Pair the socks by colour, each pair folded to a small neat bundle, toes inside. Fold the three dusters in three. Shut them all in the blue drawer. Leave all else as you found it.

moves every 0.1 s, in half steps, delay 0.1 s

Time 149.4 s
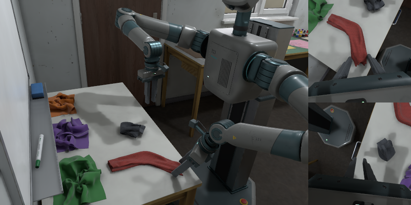C530 R503647511500600500418500442026e467561586 L532670422456587524548500588053e624583357

hold
hold
L499502502500500500490
hold
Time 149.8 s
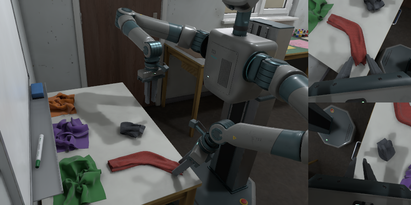C530 R503647511500600500418500442026e467561586 L532670422456587524548500588042e625583357

hold
hold
hold
L499502502500500500490
hold
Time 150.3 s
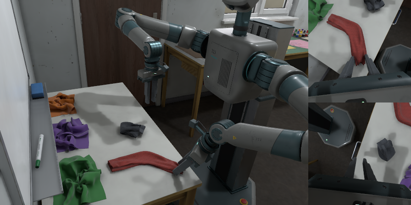C530 R503647511500600500418500442026e467561586 L532670422456587524548500588032e624583357

L501502503500500500497
L501502503500500500490
hold
L501502503500500500497
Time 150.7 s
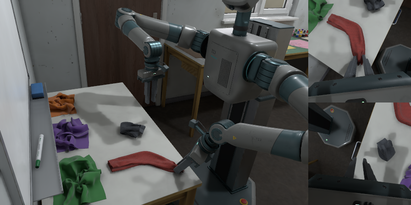C530 R503647511500600500418500442026e467561586 L532670422456587524548500588022e625583357

hold
hold
L501502503500500500490
hold
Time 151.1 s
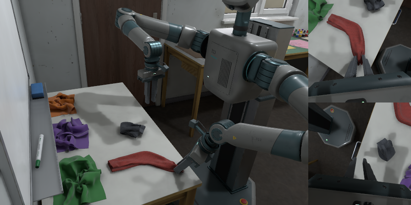C530 R503647511500600500418500442026e467561586 L532670422456587524548500588010e625583357

hold
hold
L499502502500500500495
L499502502500500500495
hold
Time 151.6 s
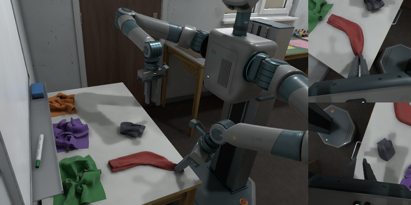C530 R503647511500600500418500442026e467561586 L532670422456587524548500588007e625583357

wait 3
L498498504496500494500
L498494504494500489500
L498488504488500482500
L498482504486500477500
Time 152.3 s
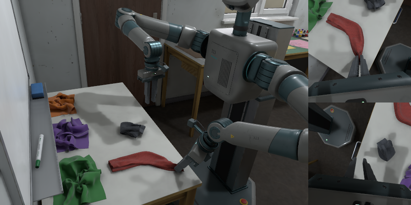C530 R503647511500600500418500442026e467561586 L532670422460589522548500588007e620581357

L498476504484500471500
L498476506483500469500e397444513
L498476504481500468500e392446519
L497476503481500468500e392446524
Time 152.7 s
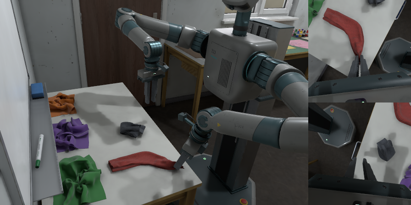C530 R503647511500600500418500442026e467561586 L531666422475596514548500588007e606574358

L497478503483500469500e399452527
L496478505484500471500
L498482506484498471500
L495482507484498471500
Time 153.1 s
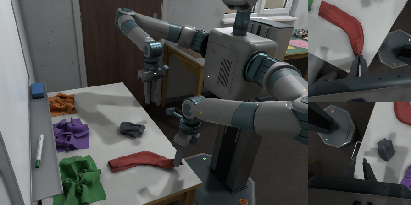C530 R503647511500600500418500442026e467561586 L530663423491599505548500588007e592567362

L495482507484498471500
L493482506486498472500
L493484506486498472500
L492484508486498472500
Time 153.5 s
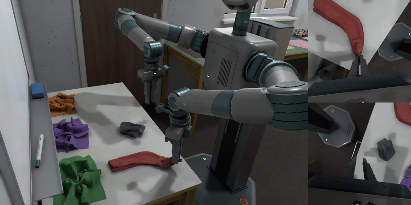C530 R503647511500600500418500442026e467561586 L529661423507600497547500588007e578562368

L492486508484498471500
L492486508484498471500
L492486508484496471500
L491486507486496472500
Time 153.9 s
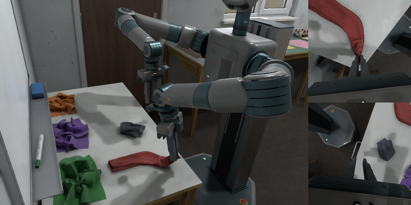C530 R503647511500600500418500442026e467561586 L528659424522597488546500589007e566559375

L491486507484496471500
L491486507484498471500
L491484507485498470500
L489484506485496470500
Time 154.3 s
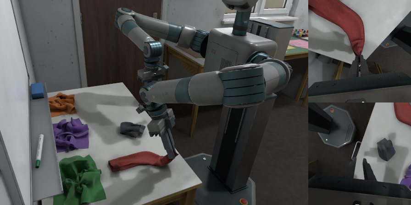C530 R503647511500600500418500442026e467561586 L526657425538591481545500590007e554559384

L489484506485496470500e433504561
L488486508485496470500
L488488508485496470500
L485490509485494470500
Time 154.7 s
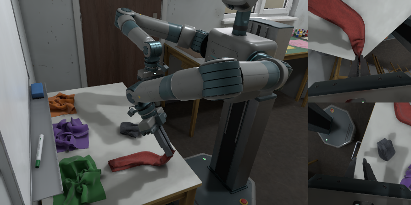C530 R503647511500600500418500442026e467561586 L524655426553581475542500591007e544560393

L483490508485494470500
L481492509487492470500
L476498510485490468500
L472502510485488468500
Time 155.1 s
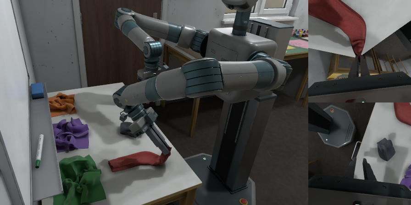C530 R503647511500600500418500442026e467561586 L521654427567569472539500592006e535565402

L466506514487486469500
L463510515489484474500
L457520514494482482500
L455530514497480492500
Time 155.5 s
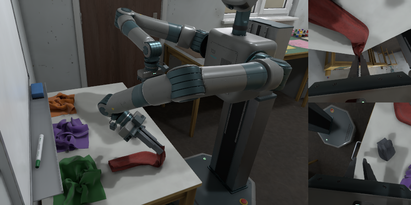C530 R503647511500600499418500442026e467561586 L514656430579555475530500595006e527575413

L456538512499478497500
L463538510500480500500e478554543
L475528507e484540532
L488514503499494502500
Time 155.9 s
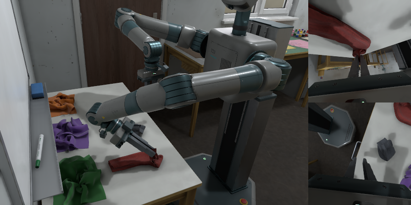C530 R503647511500600499418500442026e467561586 L508661431583554484520500598006e523583419

hold
hold
hold
hold
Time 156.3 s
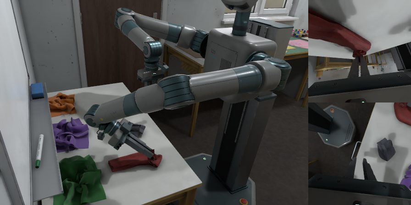C530 R503647511500600499418500442026e467561586 L507662431582554484519500598006e523584420

hold
L503500497
hold
hold
hold
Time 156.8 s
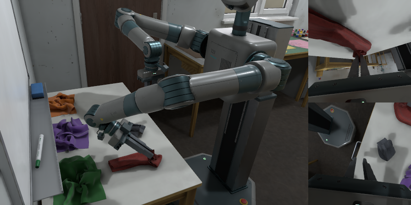C530 R503647511500600499418500442026e467561586 L507662431582554484519500598006e523584419

hold
L496500500500498500500
L486500503500496500500e492510525
L481502505500494500500e484510539
L481502505500494500509e485508539
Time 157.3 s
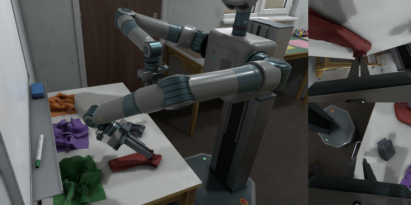C530 R503647511500600499418500442026e467561586 L505662431583554485518500598006e522585422

L486500503e489506532
hold
hold
L502498501500498500516
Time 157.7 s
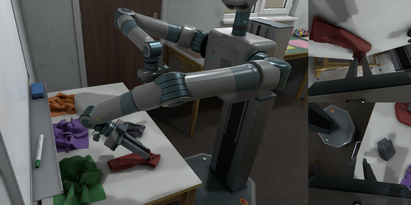C530 R503647511500600499418500442026e467561586 L503663432583554487516500599015e521585425

hold
L503498499500500500515
hold
L504498500500500500516
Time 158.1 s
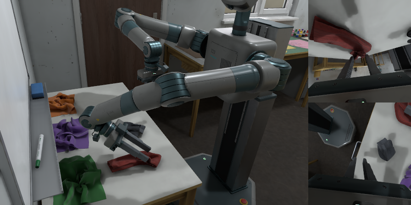C530 R503647511500600499418500442026e467561586 L503663432583554487515500599046e521585425

hold
hold
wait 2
L496488498500498504500
L489476500501494509508
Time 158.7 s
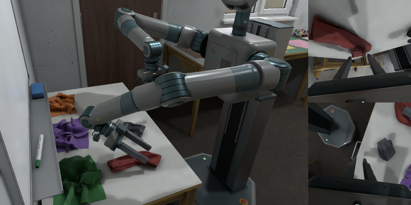C530 R503647511500600499418500442026e467561586 L503663432583554487515500599062e521585425

L481462498502488516500
L475456498503484519500
L472456495502482520500
L467464495501480522500
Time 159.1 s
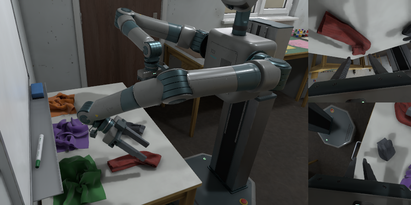C530 R503647511500600499418500442026e467561586 L500657432579560493509500600070e522578421

L465476491501478522500
L461488490501476524500e507486483
L454496485501474524500e507494488
L451502483498472525506e509504484
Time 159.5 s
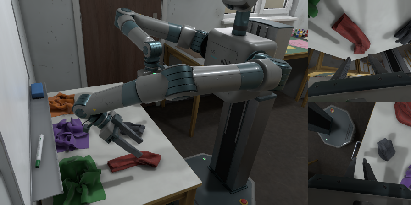C530 R503647511500600499418500442026e467561586 L494654430572570502497500600070e524574418

L445504481497468527500e504508484
L443506480495468526500e506514485
L443508480495468526500e507518483
L446510479494468525500e508520482
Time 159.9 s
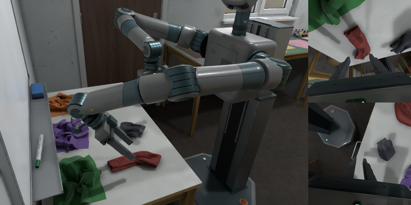C530 R503647511500600499418500442026e467561586 L484655427560579512480500598076e526575415

L450512481494470524500
L456514481493472521500
L462522486494476519500
L469532487493478517500
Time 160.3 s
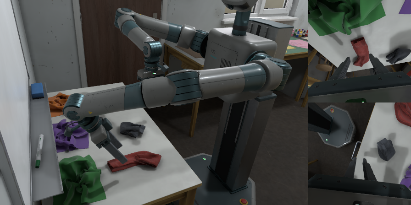C530 R503647511500600499418500442026e467561586 L476657424547586518464500593076e527577412

L476538490494482515500
L482540492495486511500
L489528495
hold
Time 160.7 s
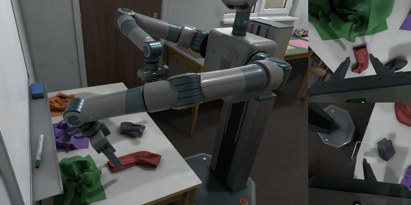C530 R503647511500600499418500442026e467561586 L472663423539590519455500590076e528579410

L500504500498498504500
hold
hold
hold
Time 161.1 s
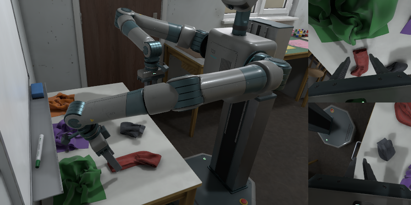C530 R503647511500600499418500442026e467561586 L471664422538591519454500589076e528579409

L504506502
L504514502500502500500
L505524504
L505528504
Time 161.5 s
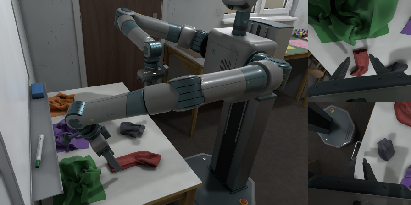C530 R503647511500600499418500442026e467561586 L471666422538591519455500589076e528580410

L504528506500502500500
L503522503
L503514503
hold
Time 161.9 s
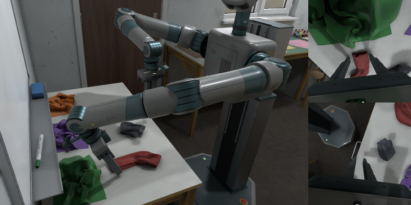C530 R503647511500600499418500442026e467561586 L471670423538591519456500590076e528583410

hold
L504502502500500500489
hold
hold
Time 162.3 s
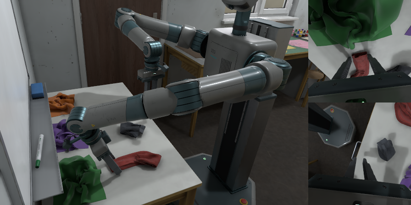C530 R503647511500600499418500442026e467561586 L471670423538591519456500590065e528583410

hold
L504502502500500500489
hold
hold
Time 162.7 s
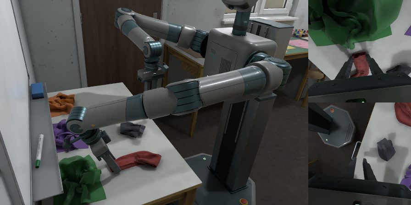C530 R503647511500600499418500442026e467561586 L471670423538591519456500590054e528583410

hold
L504502500500500500490
hold
L504502500500500500497
hold
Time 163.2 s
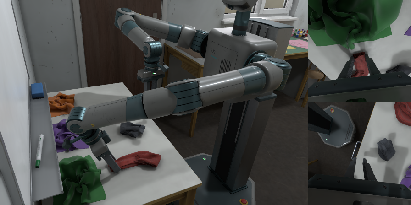C530 R503647511500600499418500442026e467561586 L471670423538591519456500590042e528583410

L504502502500500500490
hold
L504502502
hold
L504502502500500500490
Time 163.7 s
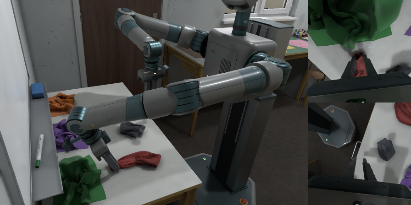C530 R503647511500600499418500442026e467561586 L471670423538591519456500590032e528584411

hold
L504502500500500500497
hold
L504502500500500500490
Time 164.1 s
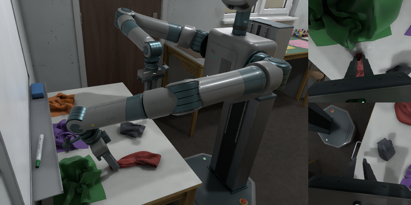C530 R503647511500600499418500442026e467561586 L471670423538591519456500590020e528584411

Le492504514
hold
hold
hold
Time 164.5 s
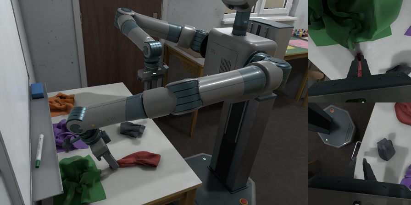C530 R503647511500600499418500442026e467561586 L471670423538591519456500590010e527583411

hold
L504502500500500500495
L504502500500500500495
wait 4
L506496501497500507500
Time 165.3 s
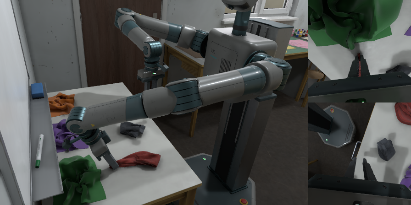C530 R503647511500600499418500442026e467561586 L471670423538591519456500590007e527583411

L506490501492500514500e525472463
L506482501488500523500e539452443
L506472501485500531500e544442436
L506466502484500537500e548430438
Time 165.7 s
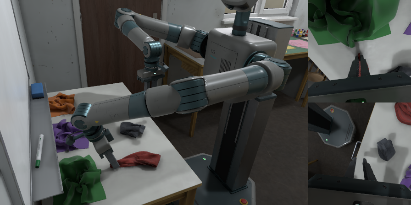C530 R503647511500600499418500442026e467561586 L472669423529595513456501590007e533576403

L505466504484502537500
L507468503485502535500
L507472505486502533500
L509474504487502531500
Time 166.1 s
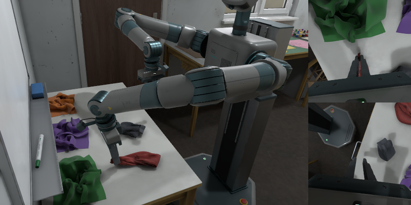C530 R503647511500600499418500442026e467561586 L472664424510599504456501590007e541565395

L511476505487502531500
L513474505487504529500e538462473
L513476505487506529500e537478470
L513476505487506529500
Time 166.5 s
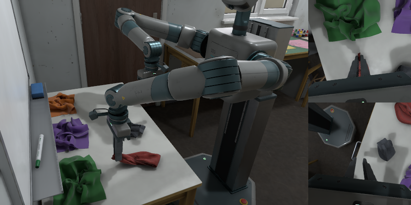C530 R503647511500600499418500442026e467561586 L474661424493600496458501591007e547557390

L514478504487506529500
L516478504489506530500
L517480507490508528500e532490475
L517480507490508528500e532506470
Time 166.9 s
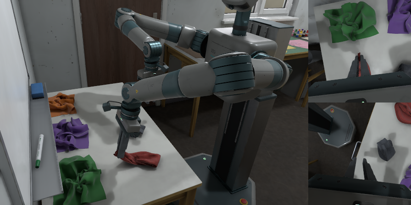C530 R503647511500600499418500442026e467561586 L476657425476597490461500592007e553553386

L517480507487508529500e530512469
L519480506487506529500
L521480507489506530500
L521480507489506530500
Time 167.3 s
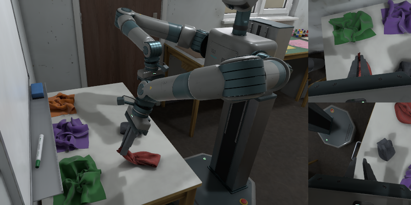C530 R503647511500600499418500442026e466561586 L478655425461591485464500593007e558554382

L523482508489508530500
L523484508490508528500
L525486508492508529500
L525488508493510527500
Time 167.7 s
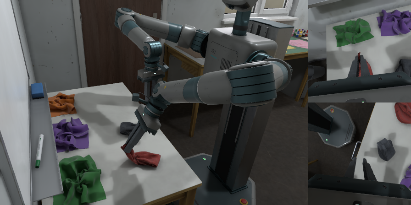C530 R503647511500600499418500442026e466561586 L482652426446582482468500595007e562557378

L527490507493510527500e522530479
L529494508493512527500
L534496508493514527500
L535500509493516527500e543564460
